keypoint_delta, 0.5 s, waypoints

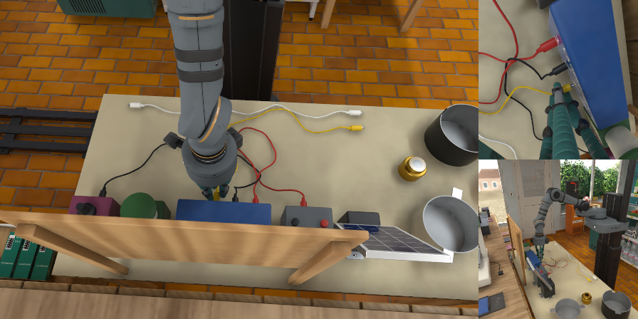R -54 722 269, 0 100 -4, 24 -3 -97, 19. Base. Camera 776, 0 90 44, 100 0 0

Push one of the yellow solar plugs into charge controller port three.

R499501477505498480496500517 B500500500
